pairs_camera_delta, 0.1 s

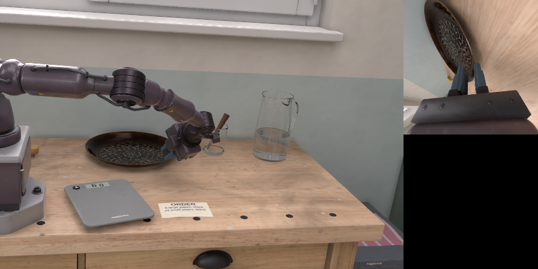R -91 50 1447, -54 43 73, 40 89 -23, 16. Camera 590, 9 -94 -32

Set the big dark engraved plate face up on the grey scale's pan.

position x=-8 y=+13 z=+0 rotation rx=-0.1 ry=-0.6 rz=+0.7
